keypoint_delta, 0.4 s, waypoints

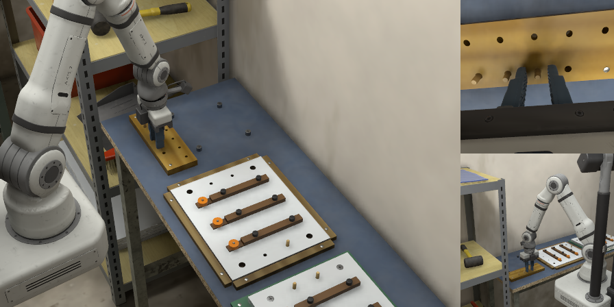R -188 1310 1496, 0 100 0, 48 0 -88, 26. Base. Camera 1344, 0 67 74, 100 0 0

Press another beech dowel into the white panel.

R500499500512501477487501523 B500500500
